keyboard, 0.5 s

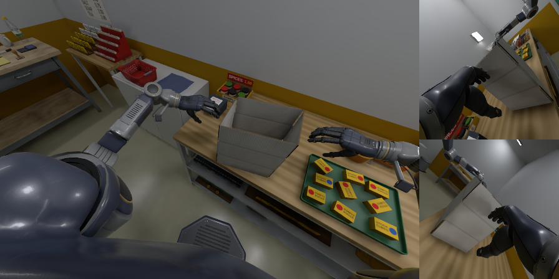R 413 443 283, -43 81 40, -74 -56 37, 83, tips 15 -2 124, 21 95 126, 4 96 125, -12 96 122, -28 97 106. L -9 445 435, 58 81 3, -80 57 18, 83, tips 15 2 125, 21 -96 125, 4 -96 125, -13 -97 122, -27 -97 106. Base. Head 17 54. Camera 654, 0 81 58, 100 0 0

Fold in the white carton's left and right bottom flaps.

R> a28 r13 w11 k1 l1 L> d26 r14 s13 q1 j1
